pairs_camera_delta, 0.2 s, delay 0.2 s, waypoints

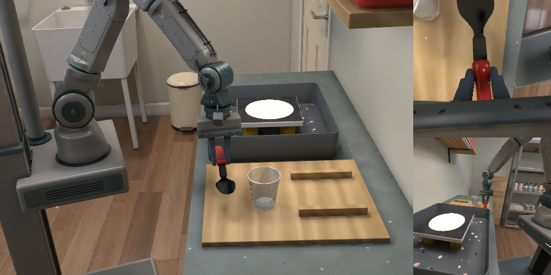R 37 59 1296, 6 93 36, -99 9 -5, 25. Base. Camera 734, -6 -89 -46

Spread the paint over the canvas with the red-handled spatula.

position x=+2 y=-58 z=-6 rotation rx=+0.4 ry=-15.3 rz=-6.9 grip=-25 | base forward=+0 left=+0 turn_left=+0.0
